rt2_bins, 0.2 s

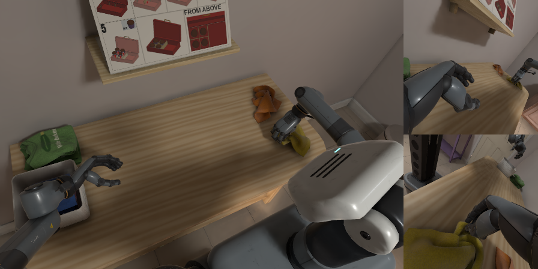R 458 -481 815, -1 -6 -100, -5 100 -6, 0, tips 17 40 123, 24 57 125, 6 56 124, -13 51 121. L 503 217 974, -30 -81 -50, -94 35 -1, 43, tips 16 -17 124, 26 -77 125, 6 -77 125, -15 -77 121. Base. Camera 66 227 1757, 48 -34 -81, -46 -88 10

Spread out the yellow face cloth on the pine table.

0 128 131 136 128 127 127 255 129 129 127 128 128 128 128 128 128 128 128 128 128 128 128 128 128 128 139 128 128 128 128 128 128 128 128 128 128 128 128 128 128 128
